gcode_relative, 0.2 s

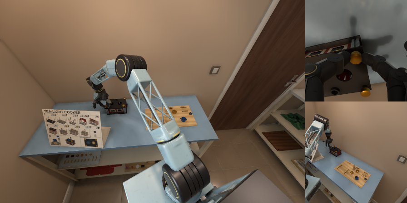R 852 212 992, 0 -1 -100, 63 78 -1, 17, tips 0 -22 175, 30 95 176, 0 18 177, -30 97 176. Base. Camera 14 165 1759, 63 -33 -70, -46 -89 0

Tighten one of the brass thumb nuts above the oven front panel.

G91 G1 X0.0 Y0.1 Z-0.1 A0.2 B0.0 C-6.1 S2.2
